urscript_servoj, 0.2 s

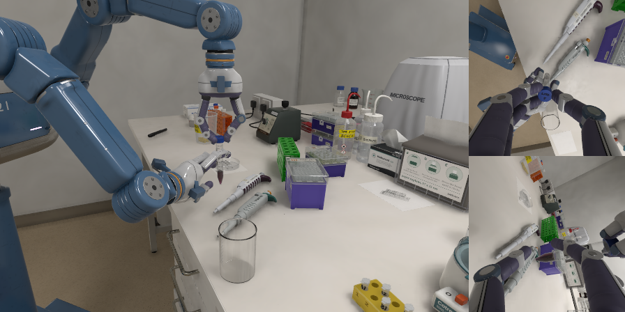R joints 115 -15 76 103 -74 -122, 631 117 1027, 11 98 -18, 35 13 93, 51, tips 0 -33 146, 12 14 147, -12 55 147. L joints 136 -12 58 9 -76 -147, 649 120 1119, -1 0 -100, 89 45 -1, 12, tips 0 15 145, 12 -14 146, -12 -15 146. Torso joints 740. Camera 919 -488 1311, -34 88 -34, 93 36 1
servoj([2.0145, -0.2683, 1.3262, 1.8044, -1.2950, -2.1284]) # right
rq_move(153) # right
set_thumb([0.000, -0.033, 0.146]) # right
set_index([0.012, 0.014, 0.147]) # right
set_middle([-0.012, 0.055, 0.147]) # right
servoj([2.3724, -0.2051, 1.0208, 0.1488, -1.3313, -2.5676]) # left
rq_move(231) # left
set_thumb([0.000, 0.015, 0.145]) # left
set_index([0.012, -0.014, 0.146]) # left
set_middle([-0.012, -0.015, 0.146]) # left
set_torso([0.740])

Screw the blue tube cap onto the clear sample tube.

rq_move(156) # right
set_index([0.012, 0.015, 0.147]) # right
set_middle([-0.012, 0.053, 0.147]) # right
servoj([2.3716, -0.2050, 1.0194, 0.1488, -1.3316, -2.5676]) # left
rq_move(254) # left
set_thumb([0.000, 0.002, 0.140]) # left
set_index([0.012, -0.003, 0.142]) # left
set_middle([-0.012, -0.005, 0.142]) # left
